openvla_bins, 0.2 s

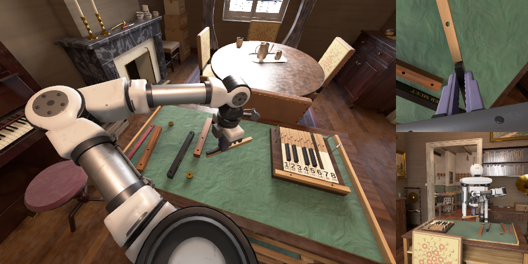R 90 51 525, -1 69 73, 40 67 -63, 10. Base. Head -1 47. Camera 572, 0 -68 -74

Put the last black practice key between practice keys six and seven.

173 125 130 129 111 111 1 128 128 128 128 128
